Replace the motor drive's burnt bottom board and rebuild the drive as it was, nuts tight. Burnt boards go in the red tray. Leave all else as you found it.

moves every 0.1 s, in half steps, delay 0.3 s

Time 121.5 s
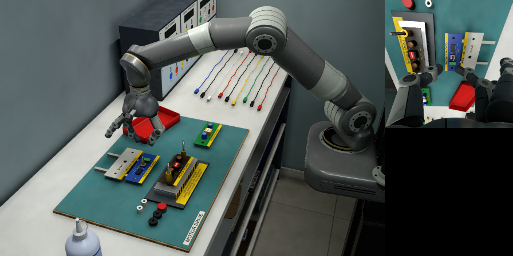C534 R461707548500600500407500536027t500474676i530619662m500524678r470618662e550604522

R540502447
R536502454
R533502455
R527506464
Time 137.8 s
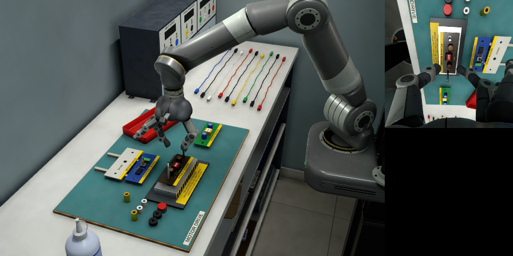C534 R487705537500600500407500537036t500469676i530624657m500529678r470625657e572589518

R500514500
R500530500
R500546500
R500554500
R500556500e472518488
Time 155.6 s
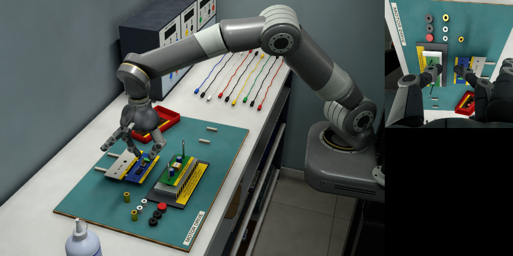C534 R458704520501600500407501536025t500474676i530622659m500522677r470621660e549608511

R485590494
R496572499
R499546502
R501522502
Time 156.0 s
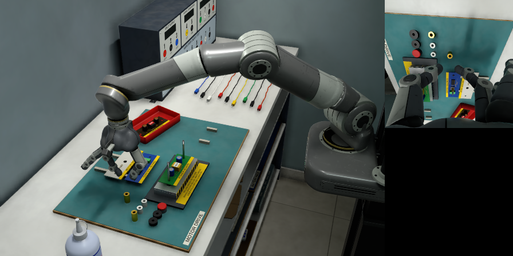C534 R447720513501600500407501536027t500474676i530624657m500524678r470624658e540620509

hold
hold
hold
hold
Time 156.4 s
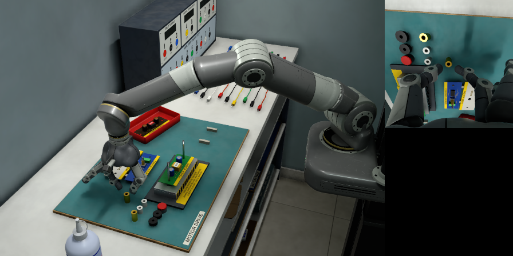C534 R447729513500600500407500536027t500474676i530624657m500524678r470624658e538622509

R500508500
R501520498
R501532498
R498538499t500505500m500496500
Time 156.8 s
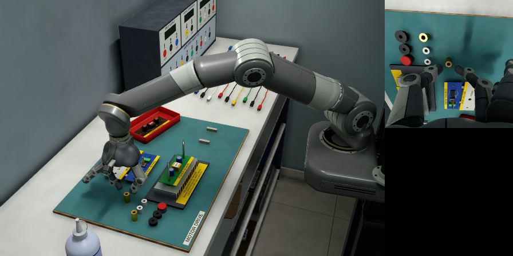C534 R447729513500600500407500536027t500474676i530624657m500524678r470624658e538623509

R500534500t500506500m500495500
R500524500t500506500m500495500
R500512500t500506500m500495500
Rt500505500m500495500
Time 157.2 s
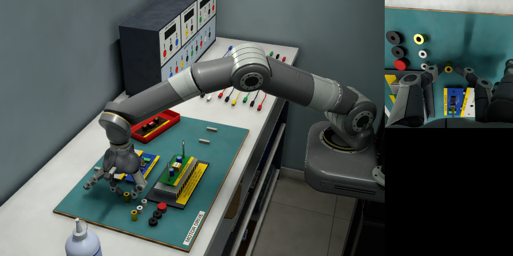C534 R447736513500600500407500536024t500476676i530624657m500522678r470624658e537625509

Rt500502499m500498499
Rt500504498i500497503m500493497r500499501
Rt500507496i500493506m500489495r500494505
Ri500493506m500489496r500490508
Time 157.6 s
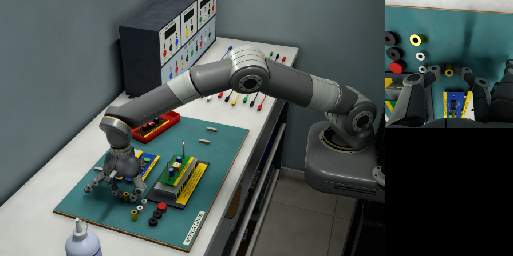C534 R447739513500600500407500536015t500481677i530624657m500519679r470624658e536627509

R499496502t500508497i500492506m500488496
R499482502t500507498i500492506r500492506
R500466500i500492506r500492505
R502440499i500492505r500492505
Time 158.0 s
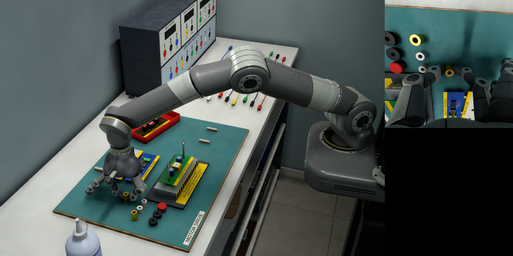C534 R447739513500600500407500536013t500482675i530617663m500518678r470616665e536627509

R502420501i500492505r500492505e519470497
R503406503i500492505r500492505
R507402506i500492505r500492504
R517402515i500493504
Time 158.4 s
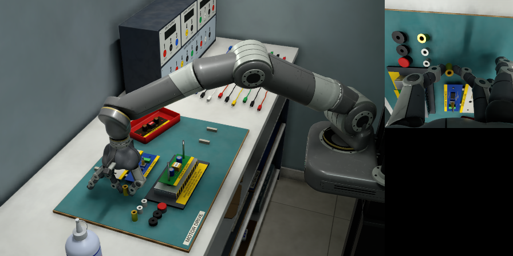C534 R447726513500600500407500536013t500481676i530607670m500518678r470607670e539621509

R534412528
R552438544r500496502
R567464558
R575486565i500498501
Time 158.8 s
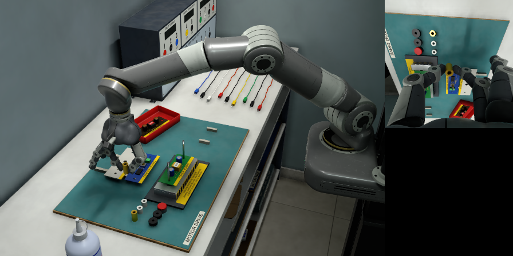C534 R451705517499600500407499536013t500481676i530599675m500518678r470599675e547610511

R577496565
R577500565
R577500565
R572500562
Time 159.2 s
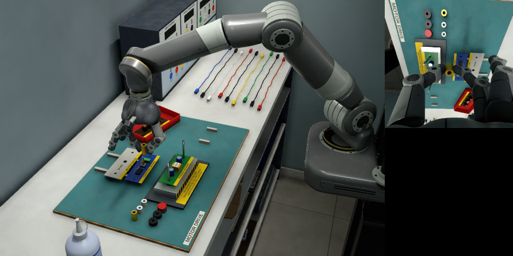C534 R465701528499600500407499536013t500481676i530598675m500518678r470595676e556600515

R566500556
R559504550
R554508546e526484509
R540514534
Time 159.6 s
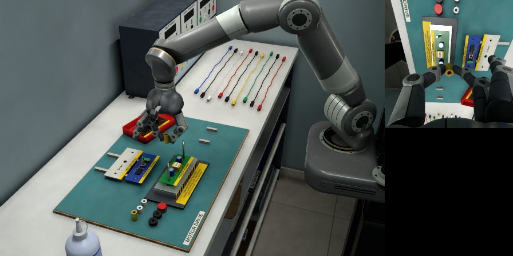C534 R483701544499600500407499536013t500481676i530597676m500518678r470595676e570589522

R524518519
R512512510
R503504503
hold
